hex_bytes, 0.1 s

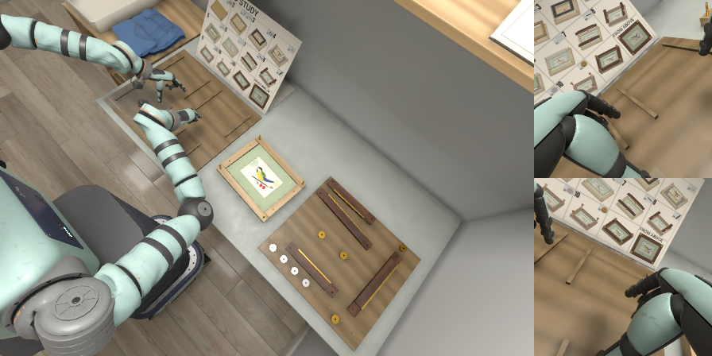R -213 779 494, -14 96 24, 84 -1 54, 60, tips 13 -10 103, 13 88 104, 5 36 63. L -283 786 612, 11 97 -20, -82 -3 -57, 61, tips 13 11 103, 13 -89 104, 5 -36 62. Base. Camera 871, 8 93 35, 100 -8 0

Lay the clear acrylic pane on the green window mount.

8837ED8447F881782542C8008008008008008008008008006D67F77B580982C82C3FC800800800800800800800800800800800800
